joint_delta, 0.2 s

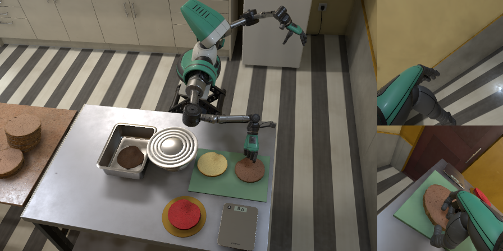R joints 46 93 -48 111 -137 95 -71, 407 -575 24, 0 -20 -98, 5 -98 20, 22, tips 16 22 106, 17 72 107, 6 44 74, -10 40 66, -21 39 60. L joints 100 42 -60 96 65 -97 46, 573 167 248, 0 0 -100, -100 0 0, 96, tips 15 12 123, 21 -106 124, 4 -106 125, -13 -107 122, -28 -104 102. Torso joints 223. Base. Camera 438 -1683 1566, -21 63 -75, 97 21 -9

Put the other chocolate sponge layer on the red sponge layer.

R500499500499500499500500t500501500i500500500m501500500r500500500l500500500 L500500500500500500500500 B500500500
